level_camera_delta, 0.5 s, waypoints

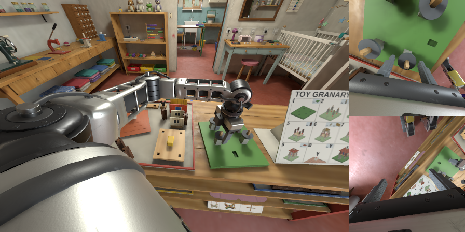R 362 95 -7, 0 100 0, -73 0 69, 110. L 198 398 311, 0 100 0, 18 0 -98, 60. Base. Head 43 43. Camera 480, 0 68 73, 100 0 0

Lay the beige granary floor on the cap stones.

L486485499500491500499 B500500500 E500500
